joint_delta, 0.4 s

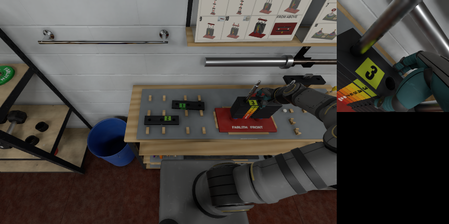R joints 87 39 51 105 -12 19 -37, 451 -287 194, 0 -4 -100, 100 -6 1, 47, tips 13 10 104, 18 67 105, 4 72 105. Torso joints 589. Base. Head 0 57. Camera 11 156 788, 54 0 -84, 0 -100 0

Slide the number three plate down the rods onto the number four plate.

R497501497499499502501501t500499500i500501500m500501500 B500500500
